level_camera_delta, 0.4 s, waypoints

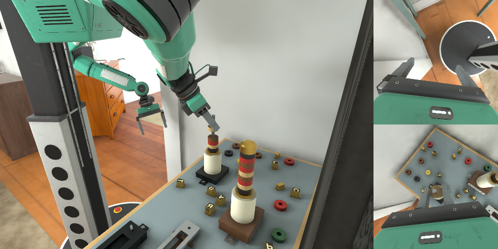R 74 284 639, 56 83 8, 16 -1 -99, 31. L -181 477 1035, 26 92 -31, -92 14 -37, 110. Base. Camera 1254, -1 40 91, 100 3 0

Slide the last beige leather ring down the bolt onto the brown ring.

R500525500500500501469 B500500500
